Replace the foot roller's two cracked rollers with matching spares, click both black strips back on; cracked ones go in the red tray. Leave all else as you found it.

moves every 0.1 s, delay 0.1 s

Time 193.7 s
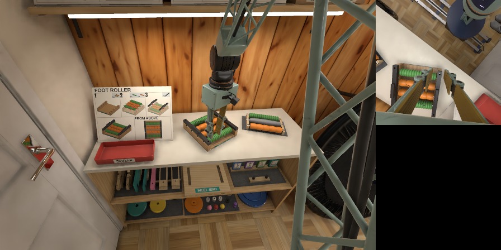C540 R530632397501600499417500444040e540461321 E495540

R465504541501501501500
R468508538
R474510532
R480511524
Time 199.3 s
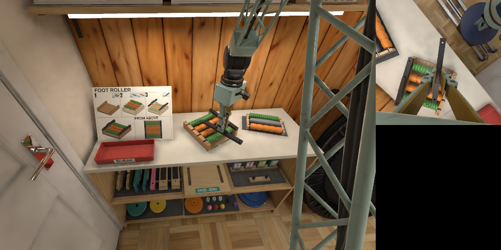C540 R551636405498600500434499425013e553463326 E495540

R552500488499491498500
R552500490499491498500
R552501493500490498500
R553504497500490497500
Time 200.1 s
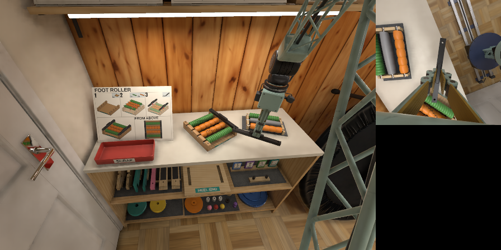C540 R594641403498600499459498409013e576466330 E495540

R543524520500492497500
R537524523501492497500
R526524521501493497500
R517524517502495498500
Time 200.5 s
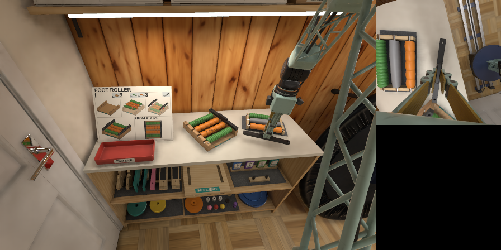C540 R609651411499600498469498405013e585476341 E495540

R509521511
R504516506
R501510502501500499500
R500505501
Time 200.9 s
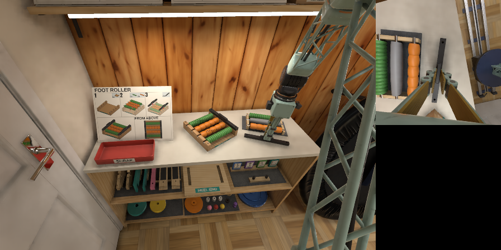C540 R612658414500600500471500404013e588480346 E495540

hold
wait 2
R500501500500500500527
hold
hold
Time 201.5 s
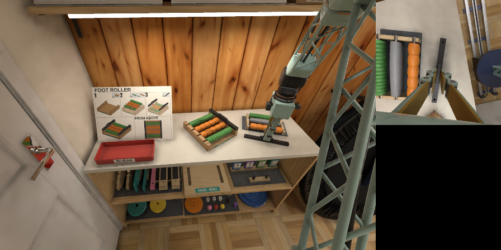C540 R612658414500600500471500404015e588480346 E495540

hold
hold
hold
hold
R500498500
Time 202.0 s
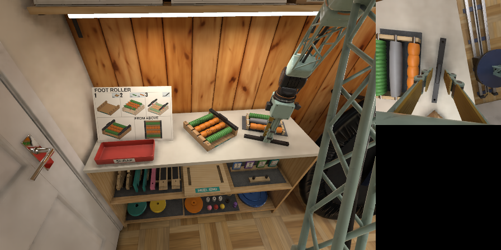C540 R612658414500600500471500404040e588480346 E495540

R500495500
R498487501500501500500
R494479503500502500500
R487470508500504500500
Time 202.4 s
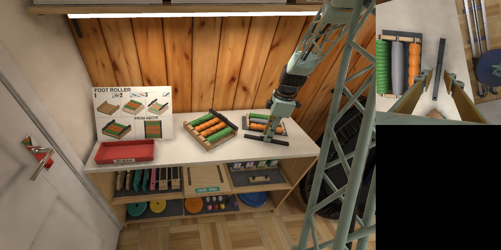C540 R611653414500600500470500405040e586478343 E495540

R479466513500507500500
R469465519500511500500
R461468522499513500500
R456475526499515501500
